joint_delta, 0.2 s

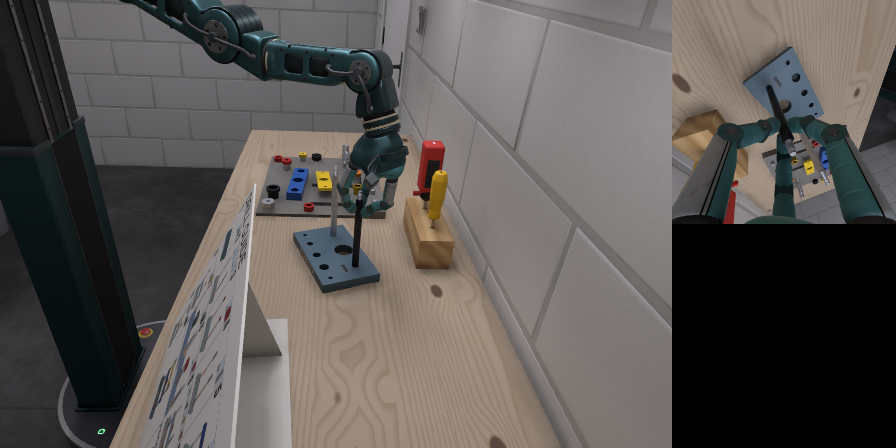R joints 28 61 30 -6 -68 -163, 591 -276 157, -20 20 -96, -69 67 28, 9, tips 0 -13 152, 12 7 152, -10 6 152. Torso joints 791. Base. Camera 499 -1008 547, 6 86 -51, 100 -4 4

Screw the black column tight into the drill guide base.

R499491521415445738491t500511495i486492492m513492492 B500500500
